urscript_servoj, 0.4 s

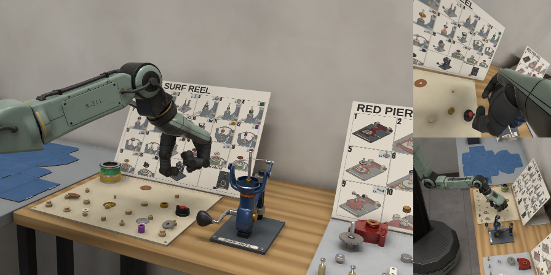R joints -29 12 93 -5 -67 11, 595 295 95, 1 4 -100, 94 33 3, 11, tips 22 34 129, 23 77 130, 8 52 89, -13 49 79. Torso joints 730. Base. Camera 360 -660 440, 28 93 -25, 96 -28 5
servoj([-0.5114, 0.2125, 1.6176, -0.0854, -1.1626, 0.1910])
rq_move(230)
set_thumb([0.022, 0.034, 0.129])
set_index([0.023, 0.077, 0.130])
set_middle([0.008, 0.052, 0.089])
set_ring([-0.013, 0.049, 0.079])
set_torso([0.730])
set_base([0.000, 0.000, 0.0000])

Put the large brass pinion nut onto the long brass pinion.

servoj([-0.5461, 0.2171, 1.4660, 0.0554, -1.0348, -0.0773])
rq_move(235)
set_thumb([0.022, 0.035, 0.129])
set_index([0.023, 0.076, 0.130])
set_middle([0.008, 0.052, 0.090])
set_ring([-0.013, 0.049, 0.080])
set_base([0.000, 0.000, 0.0002])
